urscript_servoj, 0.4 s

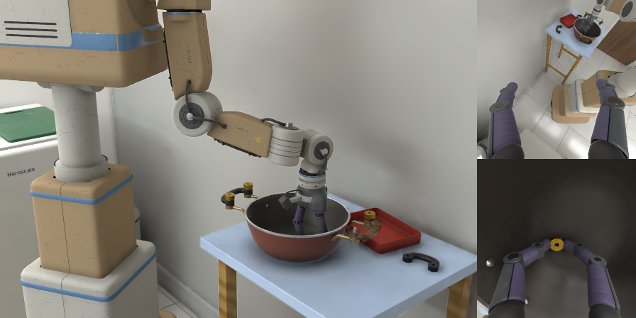R joints -7 2 85 81 -42 -79 -95, 49 -557 821, 0 0 -100, 62 78 0, 17, tips 0 -17 146, 0 17 146. L joints 55 37 -44 101 -81 10 152, 360 97 1158, -9 -74 -66, -98 -5 19, 126, tips 0 75 146, 0 -74 147. Torso joints 701. Base. Camera -1151 -808 1459, 89 31 -33, 33 -94 -1
servoj([-0.1244, 0.0262, 1.4827, 1.4140, -0.7284, -1.3783, -1.6639]) # right
rq_move(220) # right
set_thumb([0.000, -0.017, 0.146]) # right
set_index([0.000, 0.017, 0.146]) # right
servoj([0.9642, 0.6372, -0.7662, 1.7653, -1.4212, 0.1778, 2.6584]) # left
rq_move(0) # left
set_thumb([0.000, 0.075, 0.146]) # left
set_index([0.000, -0.074, 0.147]) # left
set_torso([0.701])
set_base([0.000, 0.000, 0.0000])

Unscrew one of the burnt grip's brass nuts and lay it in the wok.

servoj([-0.1233, 0.0227, 1.4859, 1.4188, -0.7271, -1.3817, -1.6596]) # right
rq_move(200) # right
set_thumb([0.000, -0.022, 0.146]) # right
set_index([0.000, 0.023, 0.146]) # right
set_base([0.000, 0.000, 0.0005])
